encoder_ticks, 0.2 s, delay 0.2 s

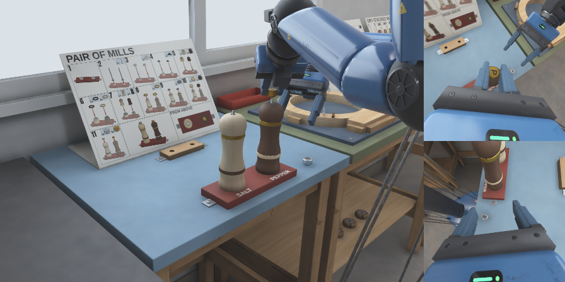R joints 7 4 83 43 -102 73, 417 -107 105, -17 69 -71, 97 24 0, 77. L joints -26 -22 125 11 -60 164, 396 18 205, 54 -46 -71, -65 -76 -1, 24. Torso joints 824. Base. Camera -141 687 422, 68 -63 -38, -67 -74 0
2126,2094,2990,2533,884,2875,77,1750,1801,3471,2178,1368,3910,24,824,0,0,2048

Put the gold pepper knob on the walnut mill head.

2126,2094,2991,2533,885,2875,77,1746,1796,3469,2174,1375,3915,15,824,0,0,2048
